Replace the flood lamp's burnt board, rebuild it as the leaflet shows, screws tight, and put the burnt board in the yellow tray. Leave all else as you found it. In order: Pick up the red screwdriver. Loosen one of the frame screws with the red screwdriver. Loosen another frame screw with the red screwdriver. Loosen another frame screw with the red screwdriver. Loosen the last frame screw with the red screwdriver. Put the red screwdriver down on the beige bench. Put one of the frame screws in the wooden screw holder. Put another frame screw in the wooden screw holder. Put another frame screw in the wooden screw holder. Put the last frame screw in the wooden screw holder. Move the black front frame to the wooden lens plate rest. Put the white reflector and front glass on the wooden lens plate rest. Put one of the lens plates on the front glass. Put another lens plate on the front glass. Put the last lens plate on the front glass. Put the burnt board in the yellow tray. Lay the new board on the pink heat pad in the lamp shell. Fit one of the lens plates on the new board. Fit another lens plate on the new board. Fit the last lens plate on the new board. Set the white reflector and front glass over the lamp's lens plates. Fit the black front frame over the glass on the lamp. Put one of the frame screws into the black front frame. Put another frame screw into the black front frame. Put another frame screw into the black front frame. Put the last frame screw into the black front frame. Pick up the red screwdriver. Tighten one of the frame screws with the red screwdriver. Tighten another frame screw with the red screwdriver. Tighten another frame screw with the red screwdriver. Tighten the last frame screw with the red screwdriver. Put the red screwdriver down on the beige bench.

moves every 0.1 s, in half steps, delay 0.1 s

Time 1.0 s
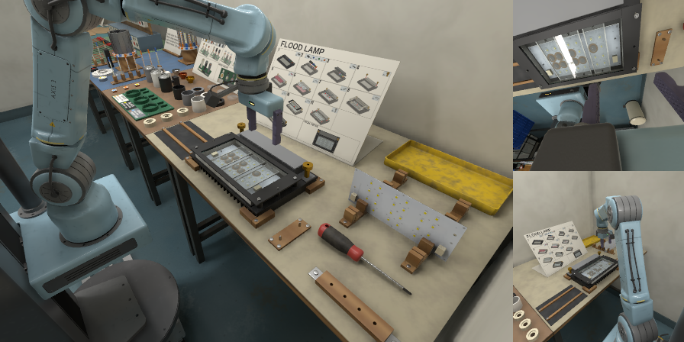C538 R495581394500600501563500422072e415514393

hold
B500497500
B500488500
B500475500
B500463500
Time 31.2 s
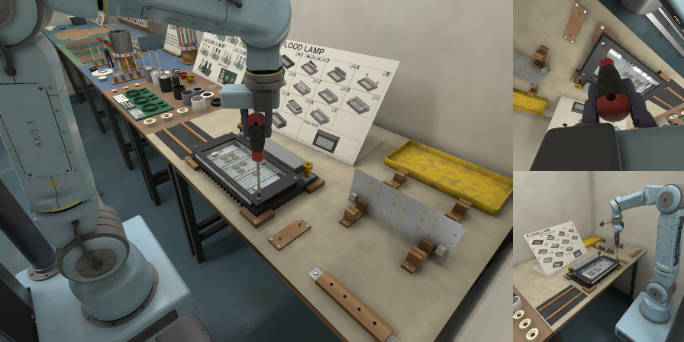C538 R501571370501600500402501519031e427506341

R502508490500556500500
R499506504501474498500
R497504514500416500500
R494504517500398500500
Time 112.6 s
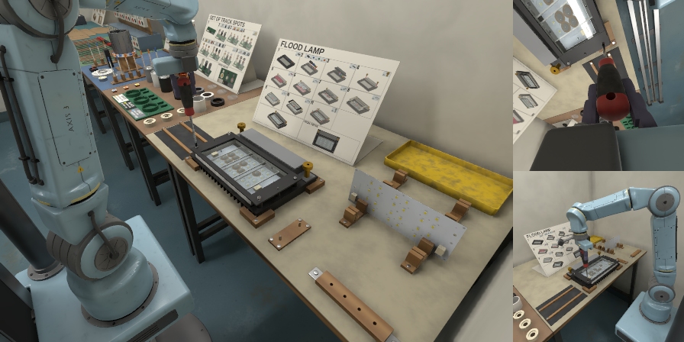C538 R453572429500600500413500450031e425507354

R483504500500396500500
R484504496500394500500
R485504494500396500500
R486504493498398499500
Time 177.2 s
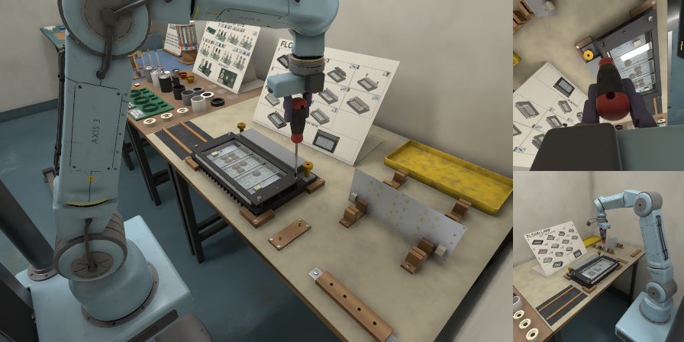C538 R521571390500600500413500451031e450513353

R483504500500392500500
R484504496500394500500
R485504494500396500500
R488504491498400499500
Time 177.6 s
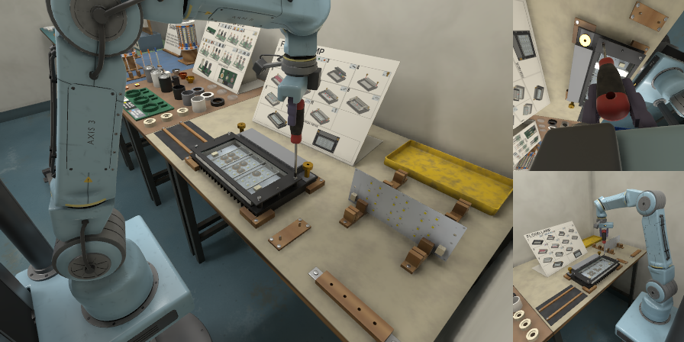C538 R518571391500600501475500403031e448512350

R489504490500400500500
R492504486501400498500
R492504486501400498500
R497504486500402500500
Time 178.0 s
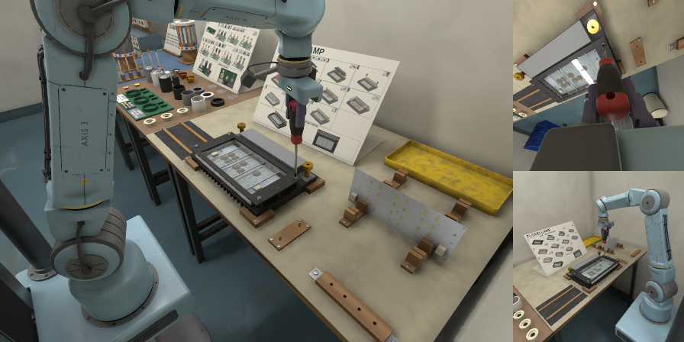C538 R515571388500600500547500412031e446511347

R501504485500402500500
R503504486501404498500
R506504485501404498500
R507504486501404498500
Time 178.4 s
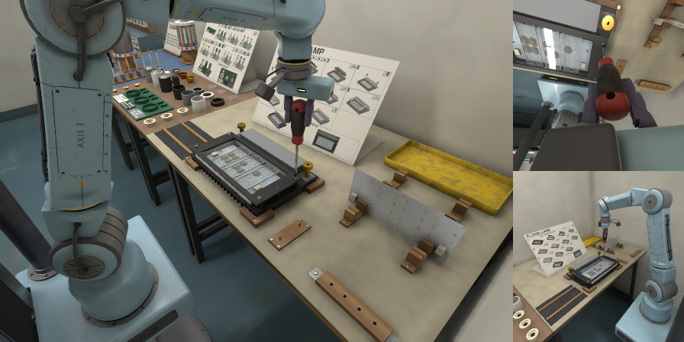C538 R515571385500600500594500465031e445510345

R510504489500402500500
R512504490500402500500e514502486
R514504492500402500500
R515504493501400498500
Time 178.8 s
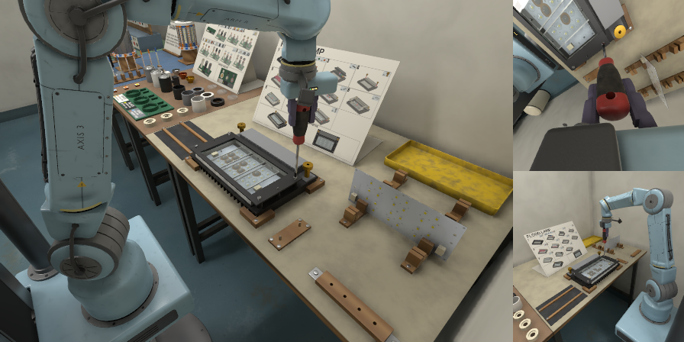C538 R517571382500600500593500536031e447510343

R516504497500402500500
R513504499500432500500
hold
R502504501501494498500
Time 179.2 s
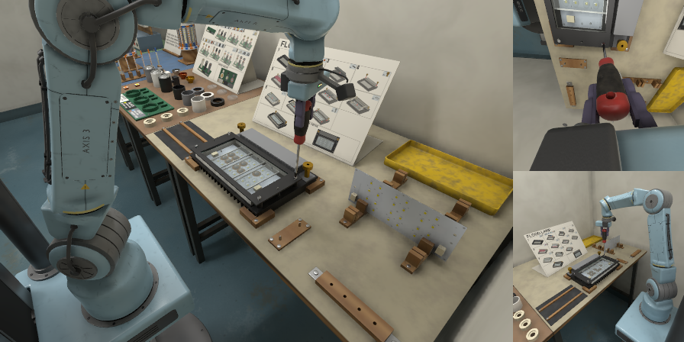C538 R520571381500600500554500584031e450511341

hold
R500504500500500500500
R496500500500532500500
R489494502501574498500
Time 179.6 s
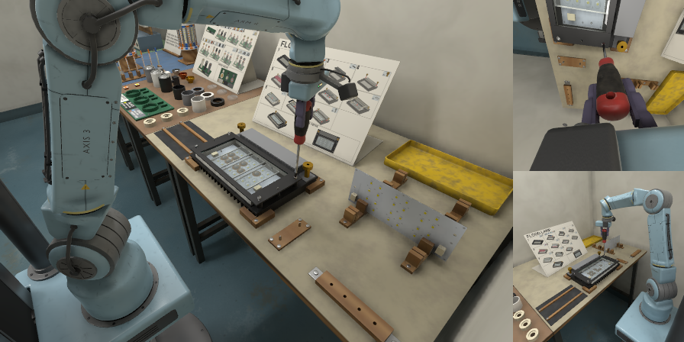C538 R520571381500600500555500584031e450511341

R483492505499594497500
R485492507501598498500
R486498510500598500500
R489500513500594500500
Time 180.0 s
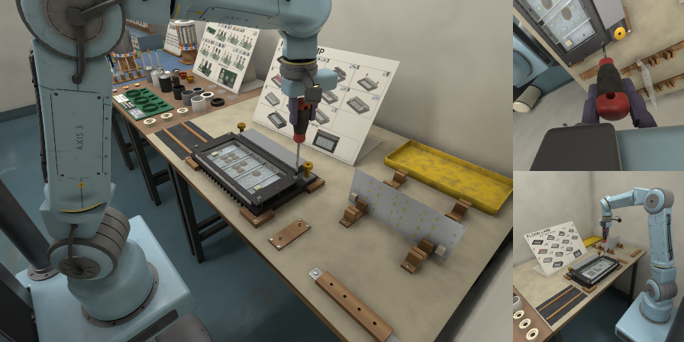C538 R516570382501600500596499528031e446510343

R491500514500594500500
R494498515500594500500
R496500516500592500500
R498500516500592500500
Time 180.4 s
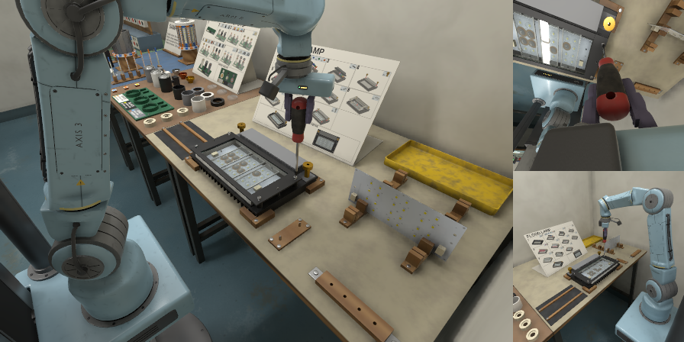C538 R515570385501600500591499458031e445510345

R501500515500594500500
R505500515500596500500
R508500514500596500500
R510500512500598500500
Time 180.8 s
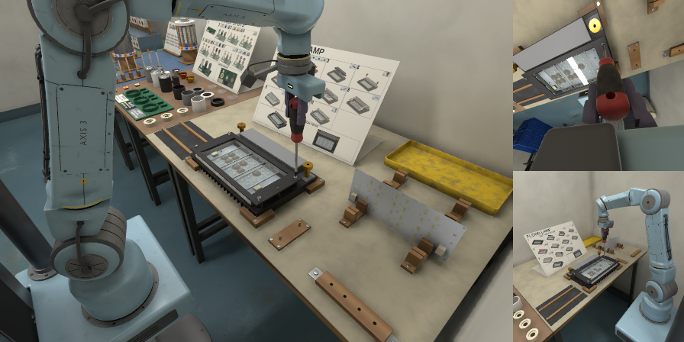C538 R515570389500600500540500408031e445510347

R513500511500598500500
R516500510500598500500
R516500508501600498500e514506507
R516500502501602498500
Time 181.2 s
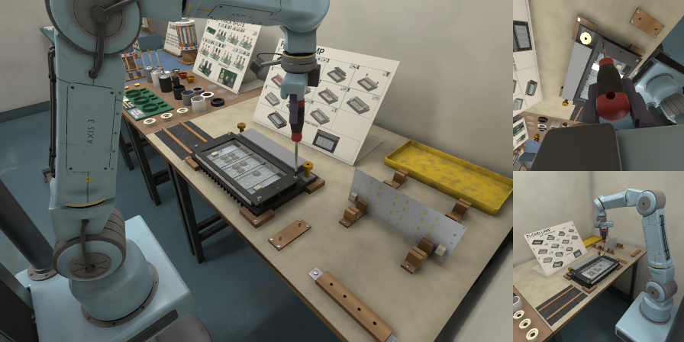C538 R518570391500600500467500406031e448512351

R516498497502606501500
R516500497502604501500
R516500491501604498500
R513500488501604498500
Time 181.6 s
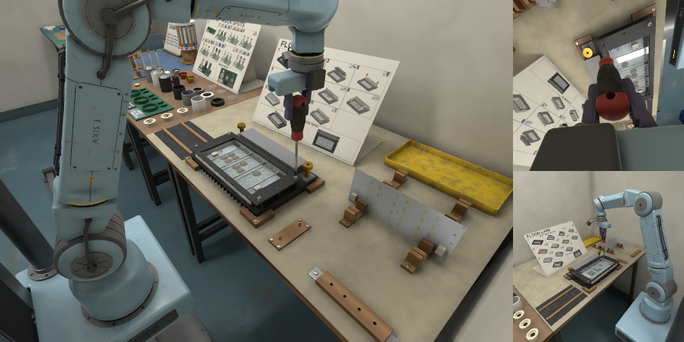C538 R522570391500600500409500458031e450513352

R511500487500606500500
R510502484500606500500
R504506482500602500500
R501510485500582500500
